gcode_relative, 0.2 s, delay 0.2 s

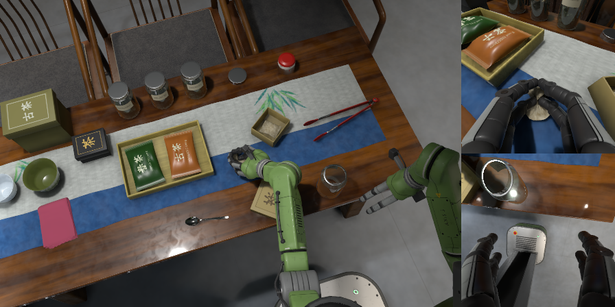R 352 -156 172, 7 9 -99, 14 -99 -8, 126, tips 18 -74 147, 18 74 147, -18 74 147, -18 -74 147. L 646 200 29, 66 39 -64, 51 -86 0, 0, tips 18 6 148, 18 -6 149, -18 -9 149, -18 9 149. Camera 139 299 1275, 39 -6 -92, -29 -96 -6

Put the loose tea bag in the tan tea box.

T2 G91 G1 X1.4 Y-7.4 Z32.2 A0.0 B0.1 C-0.5 S0.0
T2 M100 (thumb) 0.0 -8.3 -5.6
T2 M100 (index) 0.0 11.3 -7.7
T2 M100 (middle) 0.0 12.0 -7.6
T2 M100 (ring) 0.0 -11.7 -7.6
